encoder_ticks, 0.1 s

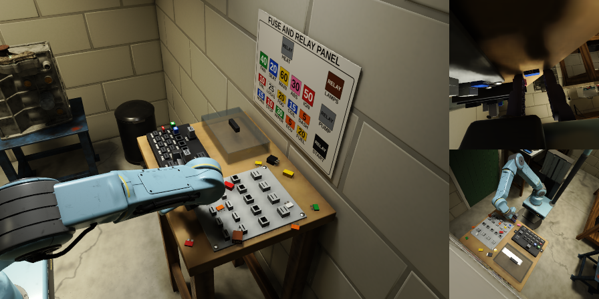R joints 43 44 55 95 -17 75 56, 552 33 866, -17 61 -78, -97 -26 0, 25. Torso joints 352. Base. Camera 425 -567 1509, 31 71 -63, 92 -40 0
2539,2550,2669,3132,1856,2905,2689,25,352,0,0,2048

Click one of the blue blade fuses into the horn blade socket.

2565,2601,2694,3112,1887,2944,2640,26,352,0,0,2048
